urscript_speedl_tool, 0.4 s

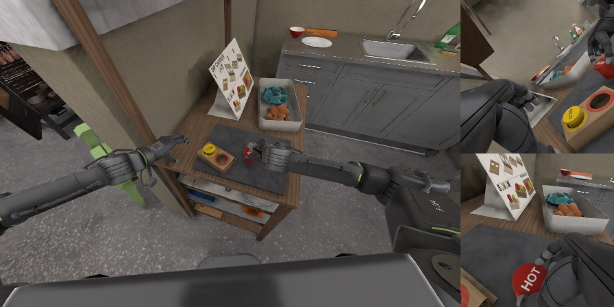R 85 510 396, -50 83 25, 44 0 90, 30, tips 13 10 104, 13 67 105, 5 38 53, -8 34 48, -18 35 44. L -176 447 346, 31 85 42, -51 53 -68, 63, tips 12 -2 105, 18 -78 105, 4 -78 106, -11 -78 102, -23 -79 90. Base. Head -4 53. Camera 595, 0 80 60, 100 0 0

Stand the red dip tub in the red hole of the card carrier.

speedl(in_tool([0.140, -0.084, 0.056, 0.19, 0.00, -0.28]), a=5) # right
rq_move(207) # right
set_thumb([0.000, 0.000, 0.000]) # right
set_index([0.000, 0.000, 0.000]) # right
set_middle([0.000, 0.000, 0.000]) # right
set_ring([0.000, 0.000, 0.000]) # right
set_little([0.000, 0.000, 0.000]) # right
speedl(in_tool([0.000, 0.000, 0.000, 0.00, 0.00, 0.00]), a=5) # left
rq_move(55) # left
set_thumb([0.000, 0.000, 0.000]) # left
set_index([0.000, 0.000, 0.000]) # left
set_middle([0.000, 0.000, 0.000]) # left
set_ring([0.000, 0.000, 0.000]) # left
set_little([0.000, 0.000, 0.000]) # left
set_base([0.000, 0.000, 0.000])
set_head([0.00, 0.00])
